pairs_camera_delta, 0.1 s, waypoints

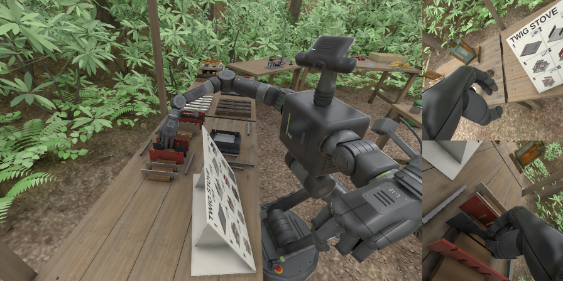R -208 28 968, -25 83 51, -9 50 -86, 0, tips 16 40 124, 23 52 125, 5 52 125, -13 52 123, -27 51 109. L 214 170 335, -3 82 57, 98 -7 16, 30, tips 15 -24 124, 24 -70 125, 6 -70 125, -10 -40 66, -22 -39 60. Base. Camera 644, 4 -83 -56

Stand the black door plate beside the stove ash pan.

R: position x=+0 y=-1 z=-1 rotation rx=+0.1 ry=+0.1 rz=+0.0 thumb thumb_x=+4 thumb_y=+32 thumb_z=-17 index index_x=-3 index_y=-16 index_z=-8 middle middle_x=+0 middle_y=-9 middle_z=-5 ring ring_x=+2 ring_y=-7 ring_z=-3 little little_x=+0 little_y=+0 little_z=+0 | L: position x=+0 y=+0 z=+0 rotation rx=-0.2 ry=-0.1 rz=+0.1 thumb thumb_x=+0 thumb_y=+0 thumb_z=+0 index index_x=+0 index_y=+0 index_z=+0 middle middle_x=+1 middle_y=+0 middle_z=+0 ring ring_x=+0 ring_y=+1 ring_z=+0 little little_x=+1 little_y=+0 little_z=+0 | base forward=+0 left=+0 turn_left=+0.0
